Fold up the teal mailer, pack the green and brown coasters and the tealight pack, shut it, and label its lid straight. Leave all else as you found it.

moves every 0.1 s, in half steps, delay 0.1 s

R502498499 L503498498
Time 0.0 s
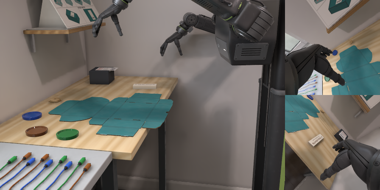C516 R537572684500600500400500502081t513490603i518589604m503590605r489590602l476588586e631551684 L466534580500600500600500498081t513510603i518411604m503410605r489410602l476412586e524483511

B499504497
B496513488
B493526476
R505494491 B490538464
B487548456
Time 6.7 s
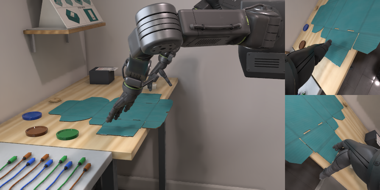C516 R518600624525597496405526516081t515491604i518589604m503590605r489590602l476588586e586504636 L488601508520597484575474439024t547413563i523381584m503371586r485378582l467399574e509518434

Rt514575461m500530483r497523486l492511491
Rt488557467i502512489m500516490r497516489l492513488
Ri501505494m500507493r498512489l495508492
Rt490511493m500504496r499507493l498504495
Rt493504498i501503496l499502498
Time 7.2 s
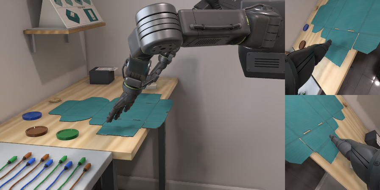C516 R518600624525597496405526516028t557580566i522617586m503625590r486615588l468599576e586504636 L488601508520597484575474439024t547413563i522381583m503371586r485378582l467399574e509518434

R502506499r500502498l499502497 L502504499
R501516498 L501516498e499522498
R501528496500498500500t499501500 L501528496e499532498
R501532496e469504486 L503534495
R501534496e460494478 L503534495
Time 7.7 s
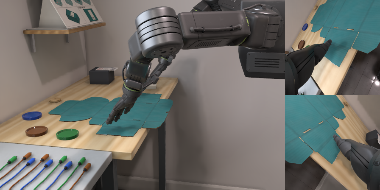C516 R518602624525597496405526516024t547587563i522617585m503629586r485622582l466603572e585505636 L488602508520597484575474439024t547413563i522381583m503371586r485378582l467398574e509521434

R501532496e452490472 L503534495
R501526496e459494474 L503528495l499498497
hold
Rm501499501 Lm501501502
hold
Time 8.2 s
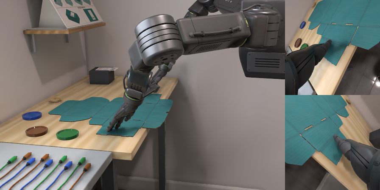C516 R518609623525597496404525515024t547587563i522617585m503630584r485622582l466603571e577504632 L488609507519597484575476439026t547413563i522381583m503369583r485378582l467398573e509525434

hold
Rm502498502 L500504500m501504505
R515506496m502498503 L514506498m501504505
R539510491 L538510495i500498498m501505505
R563512488i500503497 L562512491i500498497m501505505
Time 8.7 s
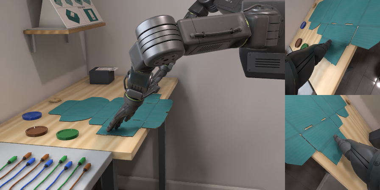C516 R518609623524597496404524515024t547587563i522618585m503630584r485622582l466603571e577504632 L489610507518597485576476439026t547413563i522381583m503368583r485378582l466398573e509525434

R575510487m502496505 L576510489i500499499
R567506487i500502498 L568504489i501500499
R541500492i500501498m502494508 L542500494m503508510
R519496494i500502496m501493508 L518496497m504509510r500501501
R507492496i500502497m501493509 L506494498m504509510
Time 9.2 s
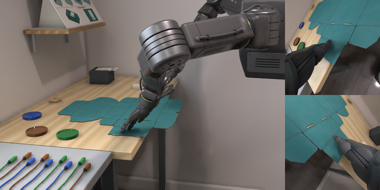C516 R530610621523597496404524515027t547587563i522621581m504633580r485622581l466603571e588505638 L501610505518597485576477439027t547413563i522380582m502367580r485378582l466397573e512527430

R505492496i500501498m501493508 L503494497m504509510
Rm501493507 L506496498i500497496m503509509l500499499
Lm503506507
Ri500501498m501494506 Li500497497m502506506l500499498
Ri500502497m501494506 Ll500499498
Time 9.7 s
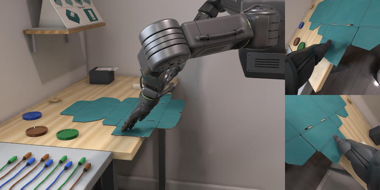C516 R531608621524597496404525515024t547587563i522619583m504628586r485622582l466603571e589504638 L501609505519597485576476439024t547413563i523380583m505372586r485379582l466397572e512527429

Rm501495505 Lm501506506
R502486499m501495505 Lm501505505l500499499
R504458499m501495505 Ll500498498
R502448499m501497503 Li500501500l500499499
R503462497m499503497 Lm501504505l500499498
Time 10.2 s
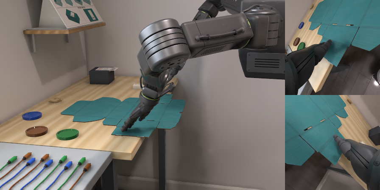C516 R531606621525597496404525515022t547587563i522619583m505624591r485622582l466603571e589501637 L501609505519597485576476439025t547413563i523378580m504372587r485379582l467397572e512527429

R501484498m499505495 Li500501501
Rm499505495 Lm500505505
Lm500505505l500499499
Lm500504504
R502498501
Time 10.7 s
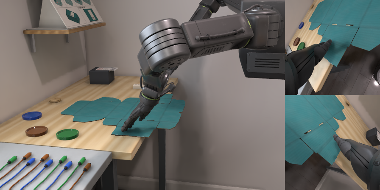C516 R531601621525597496405526515024t547587563i522619583m504629586r485622582l466603571e590497636 L501609505519597485576476439025t547413563i523380581m504372587r485379582l467397572e512527429

R504494507500506500500 Ll499499498
R509486523497516503500 Lm500503504
R514478540495526506500e539492512 Lm500503503
R522470554490538509500e558492514 Ll500499499
R529464565487550512500e576494518 Lm500501501l500499499
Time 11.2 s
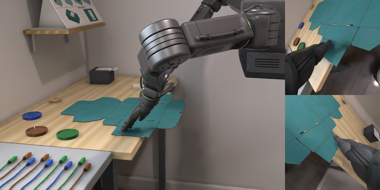C516 R532600623524597493405525520024t547587563i522619583m504629586r485622582l466603571e594496637 L501609505519597485575476439025t547413563i523380582m504372587r485379582l466397572e512527429

R536462569480560516500e595502519 Lm500503503
R542462567472568518500e609514519 Ll500499498
R546468558462574521500e620532518
R547478547460570522500e620548513
R550492542470554517500e608552506 Ll500499499
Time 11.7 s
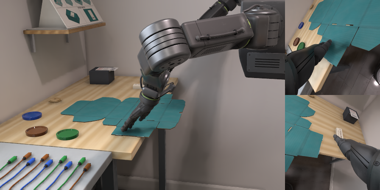C516 R539591638502595468422521559024t547587563i522619583m504629586r485622582l466603571e616498641 L501609505519597485575476439025t547413563i523380582m504372586r485379582l467397572e512527429

R553506541486532508500e587552500 Lm501502503l500499499
R554518535498516501500e568550497
R550528521503504495500e555558497 Ll500499498
R538536504502496493500e545566497 L501502498m501505505
R523542487502488493500e531578499 Lm501506506
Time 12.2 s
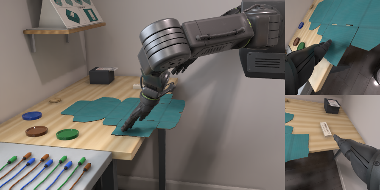C516 R549592646485590458438524575024t547587563i522619583m504629586r485622582l466603571e636510641 L501609505519597485576476439025t547413563i523380582m504371586r485379582l467396571e512527429

R506544469500480494500e515578502 Lm501505505l499499499e498500507
R487542456500474494500 Lm501503502
R473538443502470493500e481576506 Lm501502501
R463532436505466494500e467566507 Lm500501501l500499498
R454524434507460496500e452556507
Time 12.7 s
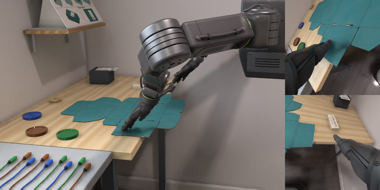C516 R551602640496590458429528565024t547587563i522619583m504629586r485622582l466603571e639526642 L501609505519597485576476439025t547413563i523380582m504372586r485379582l466396571e512527429

R450514435509456495500e438540509
R449506440513456494500e434530509 Ll500499499
R451498445517458495500e434514509 Ll500499499
R453494453519458494500e436504508
R458488462521460494500e435496506 Ll500499498
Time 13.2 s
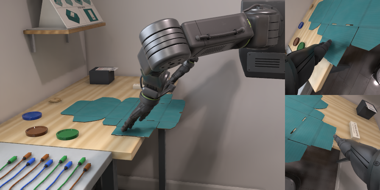C516 R541606627513593466413527541024t547587563i522619583m504629586r485622582l466603571e627535644 L501609505519597484575475439025t547413563i523380582m504371586r485379582l467396571e512527430

R465486473521464494500e441490504
R472484481522470496500e447484503
R478484488520474496500e457482502 Ll500499499
R481484491518478497500e465482502
R486486496513484496500e471486500
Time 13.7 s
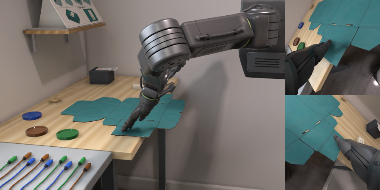C516 R533603621523596487406526521024t547587563i522619583m504629586r485622582l466603571e614533645 L501609505519597484575475439025t547413563i523380582m504371586r485379582l467397572e512527429

R491490498510490497500e479490500 Ll499499499
R496494499506494498500e487494499
hold
hold
hold
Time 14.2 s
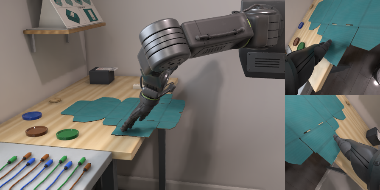C516 R531601621526597496405526515024t547587563i522619583m504629586r485622582l466603571e610531645 L501609505519597484575475439025t547413563i523380582m504371586r485379582l466396570e512526429

hold
hold
hold
R503498497
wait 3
L501472498
R499496498 L498448499499502498500
